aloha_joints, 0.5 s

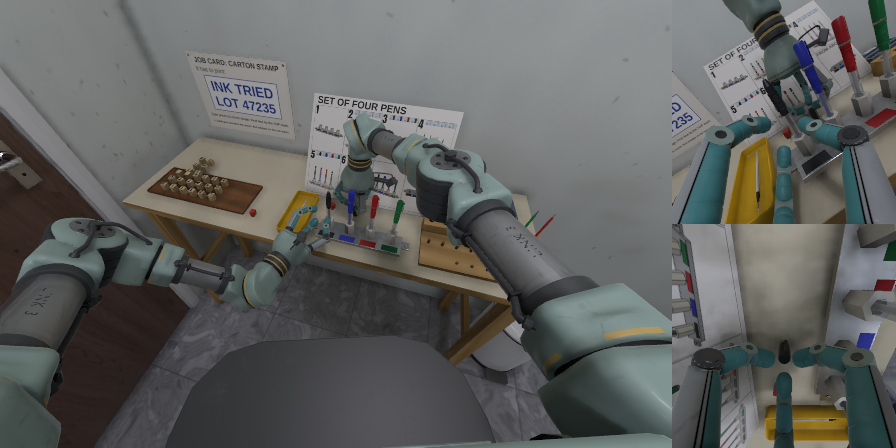R joints 83 1 -102 28 -110 92 49, 663 -89 37, 0 1 -100, -65 76 0, 22, tips 0 -19 132, 16 9 132, -16 10 132. L joints 72 28 -125 102 -33 -74 -117, 575 22 83, 82 -57 0, -57 -82 0, 36, tips 0 26 147, 22 -13 147, -22 -13 147. Torso joints 361. Base. Camera 106 -3 593, 66 -3 -75, -5 -100 0
[1.251, 0.496, -2.190, 1.788, -0.578, -1.297, -2.040, 0.25, 0.000, 0.026, 0.147, 0.022, -0.013, 0.147, -0.022, -0.013, 0.147, 1.441, 0.009, -1.779, 0.489, -1.925, 1.612, 0.859, 0.16, 0.000, -0.019, 0.132, 0.016, 0.009, 0.132, -0.016, 0.010, 0.132, 0.361, 0.000, 0.000, 0.000]

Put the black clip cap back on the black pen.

[1.251, 0.496, -2.190, 1.789, -0.577, -1.298, -2.041, 0.25, 0.000, 0.025, 0.147, 0.022, -0.013, 0.147, -0.022, -0.013, 0.147, 1.405, -0.031, -1.776, 0.394, -1.919, 1.588, 0.816, 0.15, 0.000, -0.019, 0.132, 0.016, 0.009, 0.132, -0.016, 0.010, 0.132, 0.361, 0.000, 0.000, 0.000]
